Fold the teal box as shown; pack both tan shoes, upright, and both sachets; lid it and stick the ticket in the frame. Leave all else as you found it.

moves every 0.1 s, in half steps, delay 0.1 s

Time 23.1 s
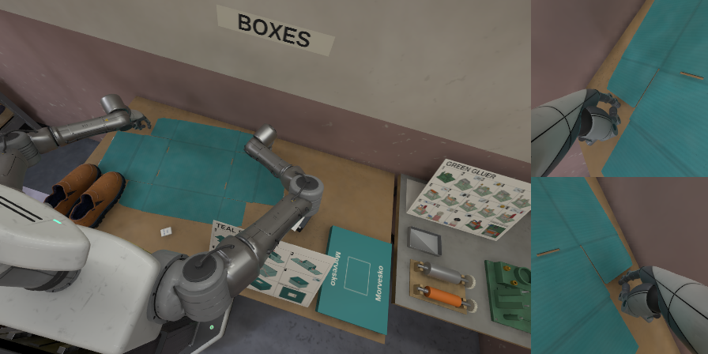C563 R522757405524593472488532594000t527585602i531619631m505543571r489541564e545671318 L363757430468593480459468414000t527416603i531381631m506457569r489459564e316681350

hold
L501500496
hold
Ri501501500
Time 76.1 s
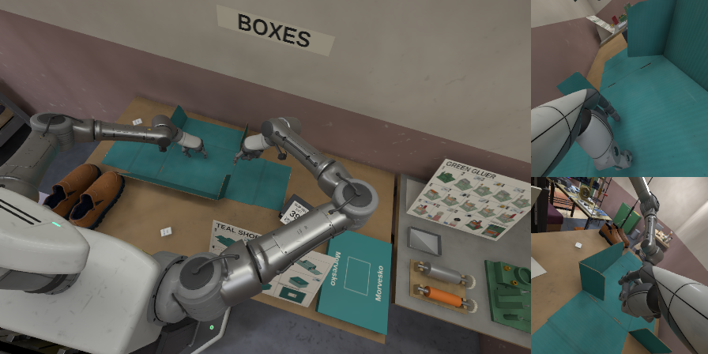C563 R505714373500600500400500508000t527586602i531619631m506543571r489541563e566638299 L438762403501600500400501498037t513485633i516410635m507453579r489456569e344674366

R518504501499514496500
R538510503498528491500
R548514505498534489500
R548514503498536489500
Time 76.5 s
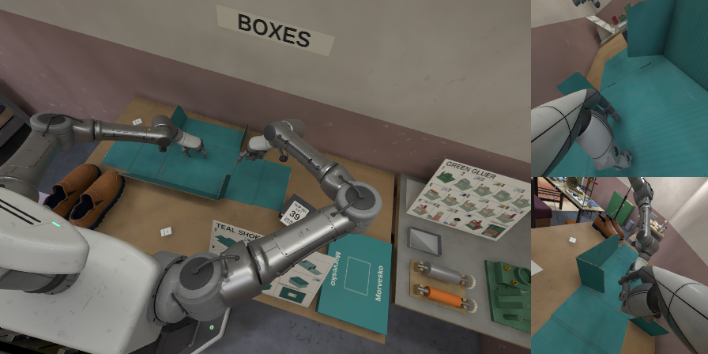C563 R511715374504600498403504522000t527586602i531619631m506543571r489541563e567637297 L438762403501600500400501498037t513485633i516410635m507453579r489456569e344674366

R548512503498536489500
R548512505498534489500
R550512505498534489500e504486489
R550514503498536487500
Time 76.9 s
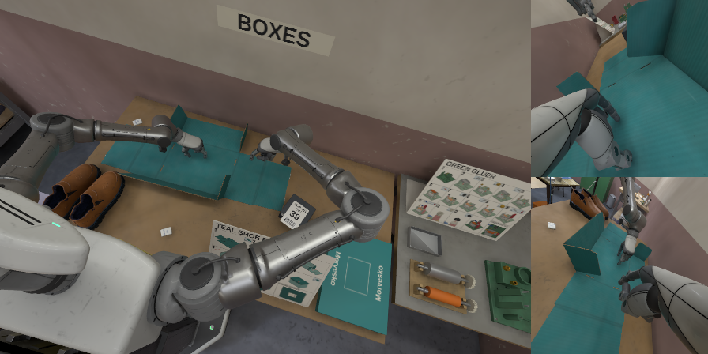C563 R523718374510599494413512547000t527586602i531619631m506543571r489541563e569635292 L438762403501600500400501498037t513485633i516410635m507453579r489456569e344674366

R550512503498536487500
R548512505500536490500
R548514505498536487500
R548514505498534487500
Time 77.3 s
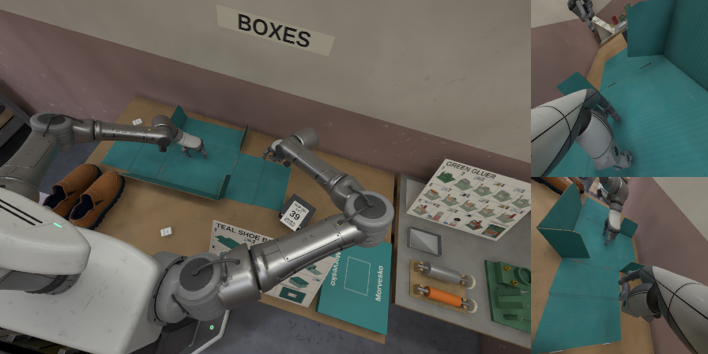C563 R534721375516598488431520569000t527586602i531619631m506543571r489541563e570632289 L438762403501600500400501498037t513485633i516410635m507453579r489456569e344674366

R550514505498534487500
R550514505498534489500
R550514505498536489500
R550514505498536487500
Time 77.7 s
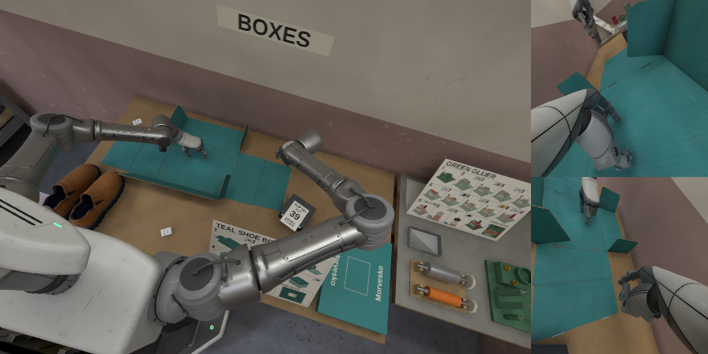C563 R548725376520596480457527586000t527586602i531619631m506543571r489541563e571634288 L438762403501600500400501498037t513485633i516411635m507453579r489456569e344674366

R548514505498534487500
R546516504498534487500
R542520504496536487500e496514513
R536526503498534489500e492512519
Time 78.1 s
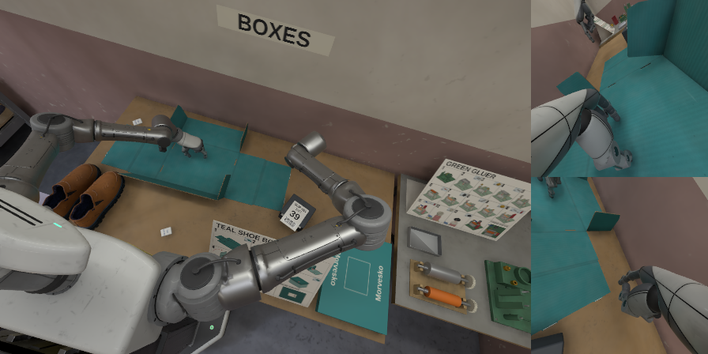C563 R557728377522594474480530593000t527586602i531619631m506543571r489541563e571636288 L438762403501600500400501498037t513485633i516410635m507453579r489456569e344674366

R530546501499522492500e492526521
R522568502499510496500
R512582502
R502588500500500498500
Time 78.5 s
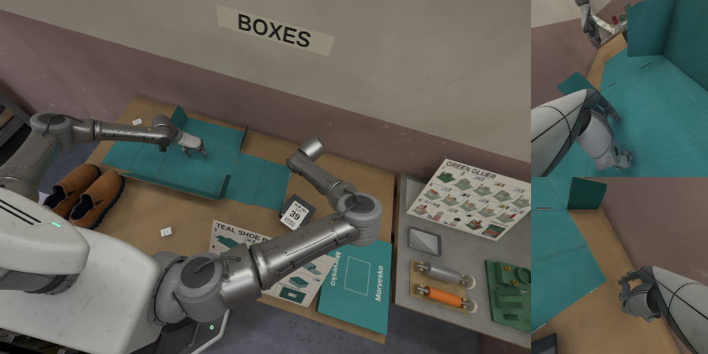C563 R564740377521593469495533594000t527586602i531619631m506543571r489541563e569641292 L438762403501600500400501498037t513485633i516410635m507453579r489456569e344674366

R496576499
R494562499
R496544499
R496528499
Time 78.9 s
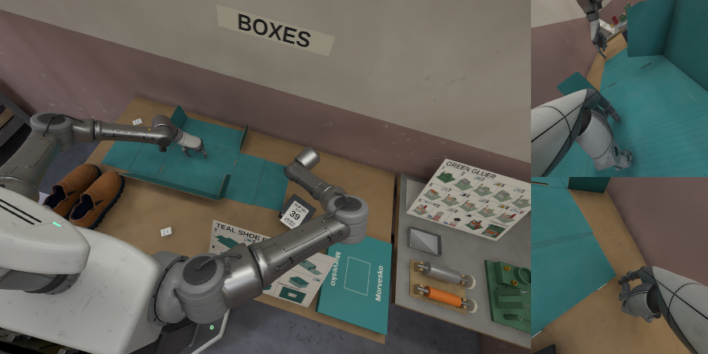C563 R564755377522593469495533594000t527586602i531619631m506543571r489541563e567652295 L438762403501600500400501498038t513485633i516410635m507453579r489456569e344674366

R496514501
R491508502
R486506501
R481506503
